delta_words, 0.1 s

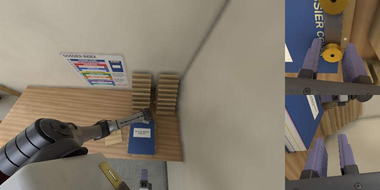R 12 791 -152, 4 9 100, 0 -100 9, 20. L 36 862 206, 0 100 -1, 21 0 98, 34. Base. Head 42 62. Camera 950, 0 88 47, 100 0 0

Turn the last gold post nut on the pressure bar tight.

R right 0 L right 0 tipaway 1 ccw 11 close 34 B500500500
